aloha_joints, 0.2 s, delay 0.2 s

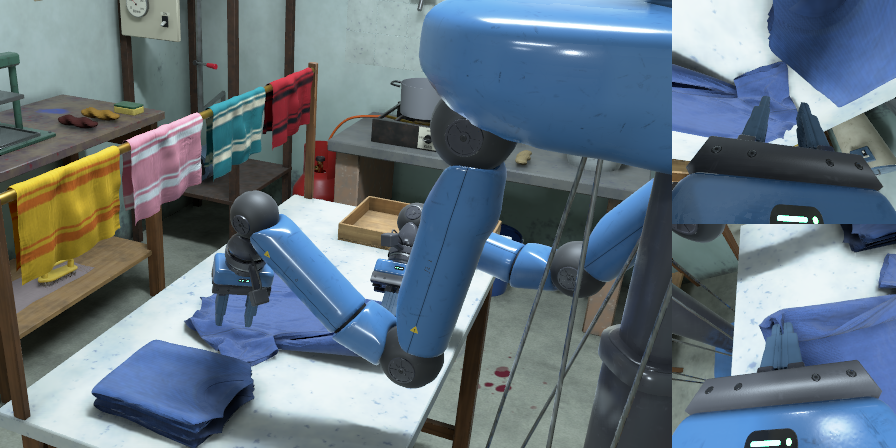R joints -42 29 67 52 -106 87, 324 233 65, -67 42 -62, 55 83 -3, 3. L joints 54 3 126 9 -113 -50, 332 504 102, 28 13 -95, 1 99 13, 39. Torso joints 641. Base. Camera -790 598 759, 90 -21 -39, -21 -98 5
[0.940, 0.044, 2.207, 0.163, -1.975, -0.879, 0.42, -0.736, 0.510, 1.166, 0.909, -1.848, 1.519, 0.03, 0.641, 0.000, 0.000, 0.000]

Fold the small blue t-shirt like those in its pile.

[0.908, 0.006, 2.217, 0.156, -1.955, -0.667, 0.42, -0.736, 0.511, 1.164, 0.909, -1.849, 1.520, 0.00, 0.641, 0.000, 0.000, 0.000]
